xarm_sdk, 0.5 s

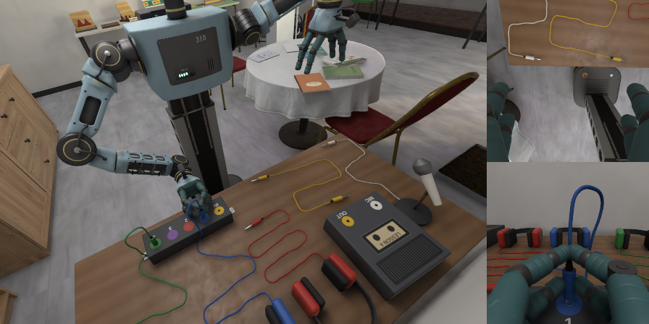R 448 -184 98, 100 -1 3, -1 -100 0, 0, tips 19 -3 131, 19 6 132, -19 13 130, -19 -10 130. L 406 282 399, 0 0 -100, 0 -100 0, 112, tips 19 66 131, 19 -66 131, -19 -66 131, -19 66 131. Base. Camera 883 -234 661, -65 32 -69, 51 86 -9
right.set_servo_cartesian([447.8, -184.2, 97.9, 4.4, -88.4, 175.0])
right.set_gripper_position(0)
right.move_thumb(18.6, -2.8, 130.9)
right.move_index(18.6, 6.3, 131.7)
right.move_middle(-18.6, 13.0, 130.2)
right.move_ring(-18.6, -10.4, 130.1)
left.set_servo_cartesian([405.8, 282.2, 399.2, 179.9, 0.1, 0.0])
left.set_gripper_position(850)
left.move_thumb(18.6, 66.1, 131.0)
left.move_index(18.6, -66.1, 131.0)
left.move_middle(-18.6, -66.1, 131.0)
left.move_ring(-18.6, 66.1, 131.0)
base.move(0.0, 0.0, 0.0)

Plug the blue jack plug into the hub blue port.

right.set_servo_cartesian([448.2, -183.6, 74.9, 2.0, -88.8, 177.4])
right.move_thumb(18.7, 26.8, 108.5)
right.move_index(18.6, -36.1, 94.3)
right.move_middle(-18.6, -27.1, 100.6)
right.move_ring(-18.6, 28.3, 100.4)
left.set_servo_cartesian([405.1, 282.6, 399.3, 180.0, 0.1, 0.0])
base.move(0.0, 0.1, 0.0)
